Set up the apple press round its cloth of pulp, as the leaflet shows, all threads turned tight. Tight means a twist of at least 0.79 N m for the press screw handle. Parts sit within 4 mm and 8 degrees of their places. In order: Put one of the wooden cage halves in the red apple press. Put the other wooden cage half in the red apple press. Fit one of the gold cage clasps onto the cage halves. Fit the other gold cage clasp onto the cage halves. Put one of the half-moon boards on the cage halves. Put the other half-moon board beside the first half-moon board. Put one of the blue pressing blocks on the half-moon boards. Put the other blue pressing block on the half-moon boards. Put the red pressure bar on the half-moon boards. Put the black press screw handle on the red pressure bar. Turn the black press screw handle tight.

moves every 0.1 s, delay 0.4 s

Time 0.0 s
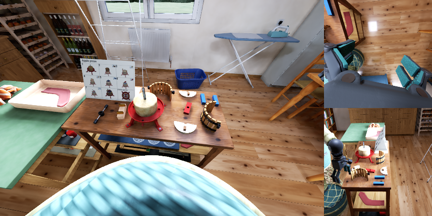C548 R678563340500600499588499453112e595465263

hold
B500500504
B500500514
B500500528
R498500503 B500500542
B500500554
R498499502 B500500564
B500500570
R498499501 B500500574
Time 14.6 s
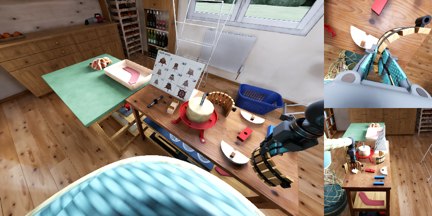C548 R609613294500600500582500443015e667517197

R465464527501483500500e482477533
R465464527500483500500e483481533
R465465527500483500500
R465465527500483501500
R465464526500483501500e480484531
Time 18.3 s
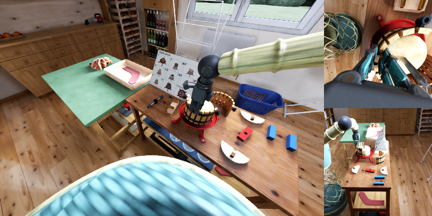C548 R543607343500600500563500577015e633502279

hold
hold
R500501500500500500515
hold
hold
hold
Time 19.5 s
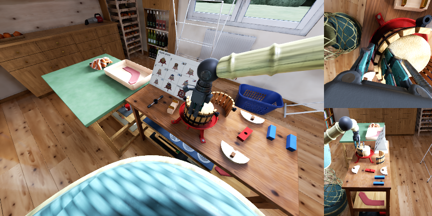C548 R544611343500600500563500577030e633503280

R511449508500502500500e505486478
R521454514500503500504e507492480
R532469521500503500500e510500486
R541485527500503500507e513507491
R546499531e514513497
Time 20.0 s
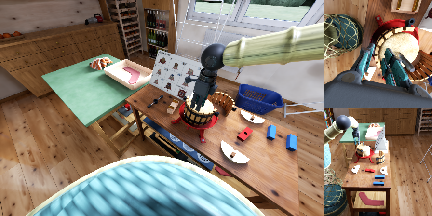C548 R544599344500600500564500577030e634499274

R546509531500502500500e513517501
R545515530500502500500e512518503
R545516530500502499505e511518505
R545516530500502499500e510517506
R545517529501502499500e509518507
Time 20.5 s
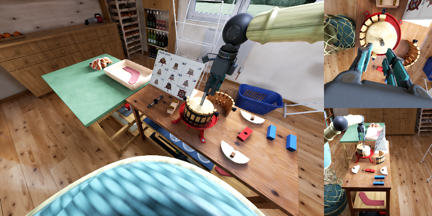C548 R560582354500600500568500574038e640500267

R545517529501502499503e508518507
R545518530500502500506e506518509
R543520530501502500500e504518511
R541524529501503499500e504520512
R538531525e504522514
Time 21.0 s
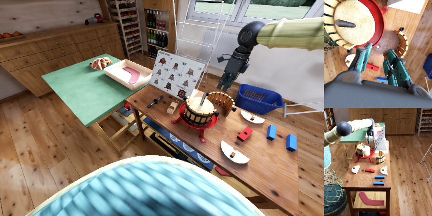C548 R586590372500600500570501571043e646510270

R533537522500502499500e503523514
R522537515501502499500e503521512
R512533508
R504521503
R501509501
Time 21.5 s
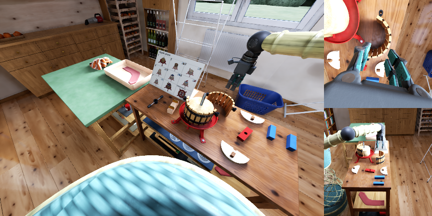C548 R608601387499600500573501568049e648521276

hold
R499500500
hold
hold
hold
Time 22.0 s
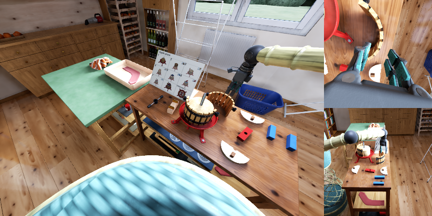C548 R615615392500600500574500567049e649528280

hold
R499499500
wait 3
R494510504
R490520509500501500500
R490526509e496514514
R494525506
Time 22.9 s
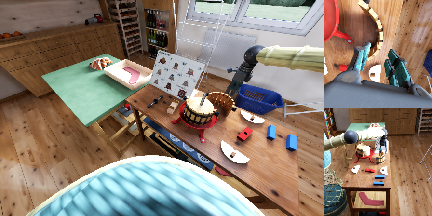C548 R615615392500600500574500567049e649528280

R498518502500500500500
R499511500
hold
hold
hold
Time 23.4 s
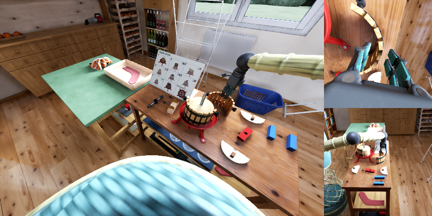C548 R611626395500600500575500566049e647532285

hold
R500500500500500500460
hold
hold
hold
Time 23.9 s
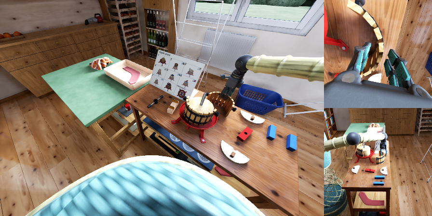C548 R611627395500600500575500566049e647533286

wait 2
R499497501500500500493
R499488500
R499476500500499500500
R498460499500498500500e499485493
R495449498500497500500e498481491
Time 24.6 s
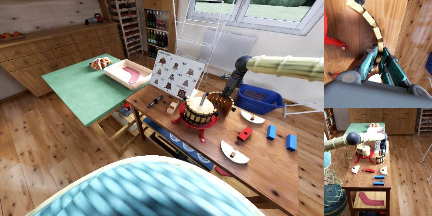C548 R611628395500600500575500566015e647533286

R489445495500496500500e496477490
R482448492499496500500e494477491
R472453489499496500500
R464460486500496501500
R457470482500495501500
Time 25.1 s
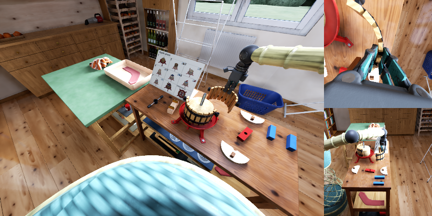C548 R610613395500600501573499568015e646527283

R453477480499496500500e491483497
R451484480499496500500e490486500
R451488481499496500500e489487501
R457492482500496501500
R467496486
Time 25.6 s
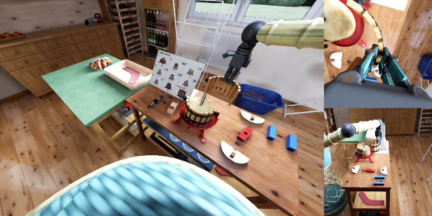C548 R595590388500600501567500574015e642514279

R482499492
R492501497
R498501500
hold
hold
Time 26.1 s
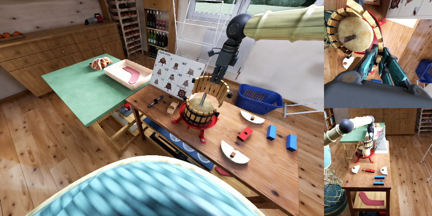C548 R574585379500600501563499578015e638507279

hold
R498510498499499500500
R497523497499498500500e503510506
R497535498e505515508
R498540498e504516510
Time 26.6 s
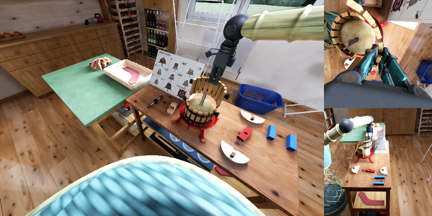C548 R570585377500600501563500578015e637507279

R498537498e503514509
R498530498e502511507
R498521498e502508505
R499514498e501506503
R499508499e501504502
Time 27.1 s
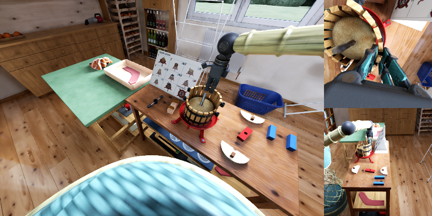C548 R569601376500600500561500579015e638512282

R499505499
hold
hold
hold
R499502500500500500515
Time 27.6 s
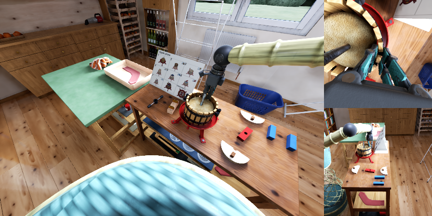C548 R569610376500600500561500579015e639516285

hold
hold
hold
hold
hold
R500490500
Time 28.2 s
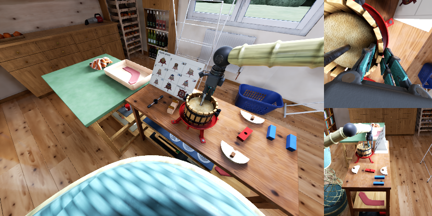C548 R568611375500600501561500579031e639516285

R499481501
R489478505500503500500
R480483510499507500505e483491511
R477490513499513500500e481493515
R479495512500517500511e481493514
R478496512500518500500e479491514
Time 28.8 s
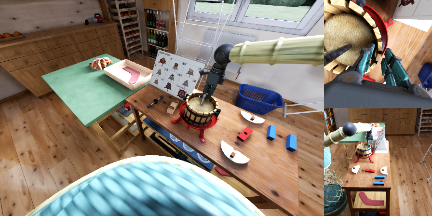C548 R568607376500600500561500579030e638514284

R476497513500518500505e476492516
R472498515500518500500e474492517
R471499516500519500505e472493518
R470500516500518500500e471494518
R470502516500518500505e470496518
